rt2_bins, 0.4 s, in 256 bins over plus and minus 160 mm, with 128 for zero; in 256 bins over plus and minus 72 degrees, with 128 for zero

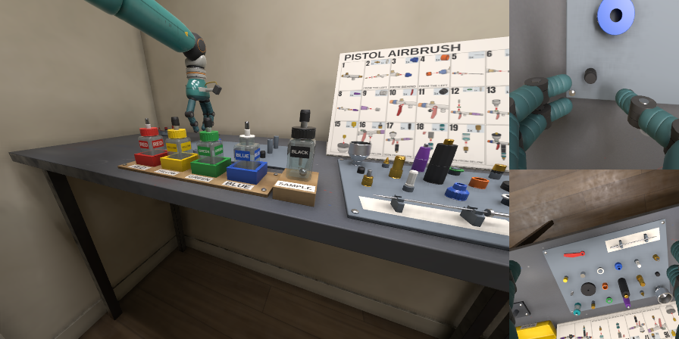R 353 -119 260, 0 0 -100, 0 100 0, 126, tips 0 -75 146, 12 74 147, -12 74 147. L 565 547 57, -1 -1 -100, -97 -24 2, 38, tips 0 28 145, 12 -27 146, -12 -27 146. Base. Head 34 20. Camera 169 53 122, 77 53 -35, 56 -83 0

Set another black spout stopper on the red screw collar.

0 128 128 128 128 128 128 0 128 128 128 128 128 128 128 128 128 131 129 124 128 128 128 178 128 128 128 128 128 128 128 128 128 128 128 128 128 128
